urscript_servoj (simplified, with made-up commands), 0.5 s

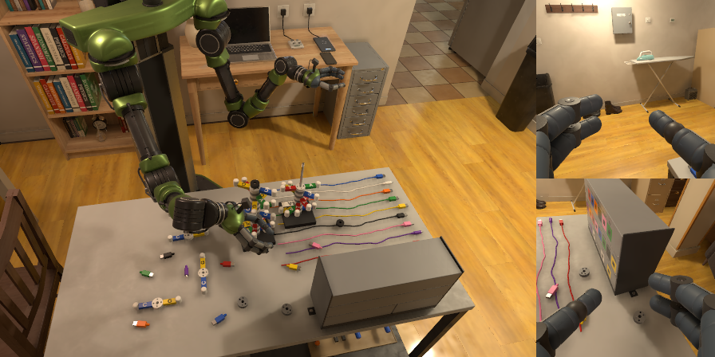R joints 21 47 79 64 -108 42, 786 -306 1018, 80 33 -50, 49 -85 21, 44, tips 0 -31 146, 12 30 146, -12 30 146. L joints 28 9 141 34 -71 68, 571 436 1100, 81 58 -2, 57 -81 -14, 43, tips 0 31 145, 12 -30 146, -12 -30 146. Torso joints 460. Base. Camera 1125 -757 1837, -42 56 -72, 78 62 2
right: servoj([0.3738, 0.8251, 1.3761, 1.1204, -1.8932, 0.7333])
right: rq_move(166)
right: set_thumb([0.000, -0.031, 0.146])
right: set_index([0.012, 0.030, 0.146])
right: set_middle([-0.012, 0.030, 0.146])
left: servoj([0.4927, 0.1582, 2.4575, 0.5997, -1.2328, 1.1858])
left: rq_move(167)
left: set_thumb([0.000, 0.031, 0.145])
left: set_index([0.012, -0.030, 0.146])
left: set_middle([-0.012, -0.030, 0.146])
set_torso([0.460])
set_base([0.000, 0.000, 0.0000])

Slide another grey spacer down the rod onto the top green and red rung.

right: servoj([0.5159, 0.7965, 1.0477, 1.0706, -1.9008, 0.3073])
left: servoj([0.4922, 0.1582, 2.4571, 0.5988, -1.2320, 1.1862])
left: set_index([0.012, -0.029, 0.146])
left: set_middle([-0.012, -0.029, 0.146])
